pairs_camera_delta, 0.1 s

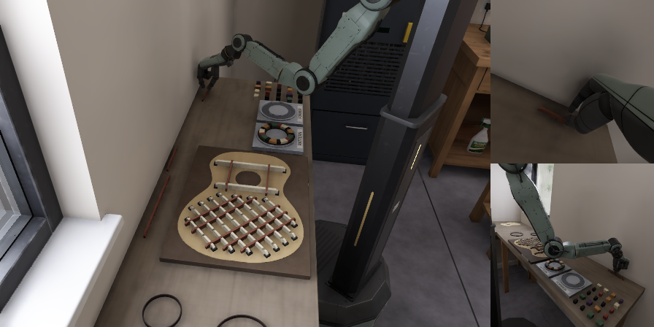R -172 -349 1767, -17 76 63, -94 -32 14, 0, tips 20 45 148, 21 72 150, 8 52 86, -14 48 76. Base. Camera 865, 5 -79 -61

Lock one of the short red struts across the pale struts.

position x=-1 y=+0 z=+1 rotation rx=+0.0 ry=-0.1 rz=+0.1 thumb thumb_x=+0 thumb_y=-3 thumb_z=+1 index index_x=+0 index_y=+1 index_z=+1 middle middle_x=+0 middle_y=+0 middle_z=+4 ring ring_x=+0 ring_y=+0 ring_z=+4 | base forward=+0 left=+0 turn_left=+0.0
